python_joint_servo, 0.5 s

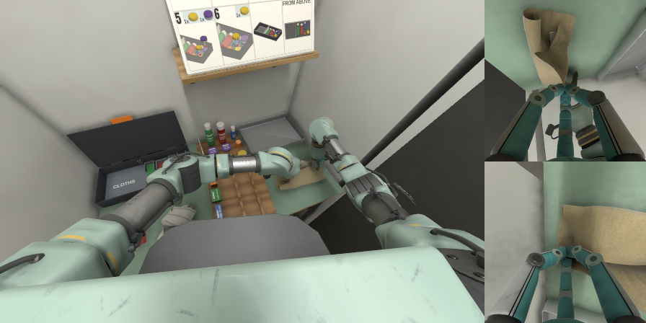R joints 38 28 -28 64 64 -120 -30, 532 -417 844, -6 -27 -96, 18 94 -28, 0, tips 0 -5 147, 6 3 148, -7 6 150. L joints 57 -8 -91 77 51 -65 -25, 469 -263 918, 36 -51 -78, 76 65 -7, 0, tips 0 8 148, 6 -5 149, -3 -1 147. Torso joints 507. Base. Head -5 55. Camera 99 -9 1531, 57 -5 -82, -9 -100 0
right.servo_j([0.663, 0.495, -0.487, 1.121, 1.113, -2.094, -0.523])
right.gripper.move(0.000)
right.move_thumb(0.000, -0.005, 0.147)
right.move_index(0.006, 0.003, 0.148)
right.move_middle(-0.007, 0.006, 0.150)
left.servo_j([0.997, -0.145, -1.592, 1.352, 0.884, -1.127, -0.435])
left.gripper.move(0.000)
left.move_thumb(0.000, 0.008, 0.148)
left.move_index(0.006, -0.005, 0.149)
left.move_middle(-0.003, -0.001, 0.147)
torso.move(0.507)
base.move(0.000, 0.000, 0.000)
head.move(-0.087, 0.959)

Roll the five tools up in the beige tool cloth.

right.servo_j([0.669, 0.483, -0.507, 1.065, 1.071, -2.020, -0.564])
right.gripper.move(0.034)
right.move_thumb(0.000, 0.020, 0.132)
right.move_index(-0.023, -0.013, 0.123)
right.move_middle(0.026, -0.015, 0.122)
left.gripper.move(0.035)
left.move_thumb(0.000, -0.018, 0.132)
left.move_index(-0.027, 0.016, 0.122)
left.move_middle(0.024, 0.013, 0.123)
base.move(0.000, 0.000, 0.001)
